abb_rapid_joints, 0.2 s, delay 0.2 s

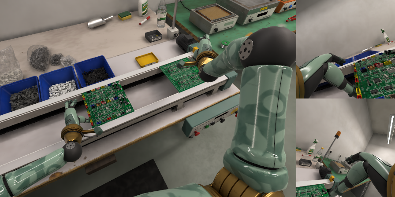R joints 141 24 -20 104 9 48 8, 506 -436 1004, 65 -25 -72, 46 -63 62, 81, tips 13 -11 103, 18 89 104, 3 90 105. L joints 70 29 78 96 -13 63 -49, 533 51 860, 59 -34 -74, -81 -27 -52, 81, tips 12 10 103, 18 -89 104, 3 -89 105. Torso joints 648. Camera 123 -35 1383, 54 -27 -80, -45 -89 0
T_ROB_R: MoveAbsJ [141.4,24.1,-19.8,104.2,9.0,47.9,7.8], vmax, fine, tool0;
T_ROB_R: g_MoveTo 80.6;
T_ROB_R: Set_thumb [12.6,-10.8,103.2];
T_ROB_R: Set_index [17.8,89.0,104.3];
T_ROB_R: Set_middle [3.4,89.6,105.3];
T_ROB_L: MoveAbsJ [70.0,28.9,77.8,95.8,-12.5,62.8,-49.4], vmax, fine, tool0;
T_ROB_L: g_MoveTo 80.6;
T_ROB_L: Set_thumb [11.8,10.3,103.3];
T_ROB_L: Set_index [17.8,-89.0,104.3];
T_ROB_L: Set_middle [3.4,-89.5,105.3];
Set_torso [647.9];

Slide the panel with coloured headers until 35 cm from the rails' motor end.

T_ROB_R: MoveAbsJ [141.4,24.1,-19.9,104.1,9.0,48.0,7.8], vmax, fine, tool0;
T_ROB_R: Set_thumb [12.6,-10.3,103.3];
T_ROB_L: MoveAbsJ [69.5,11.7,77.8,82.7,-12.0,61.2,-49.6], vmax, fine, tool0;
T_ROB_L: Set_thumb [13.8,11.3,103.2];
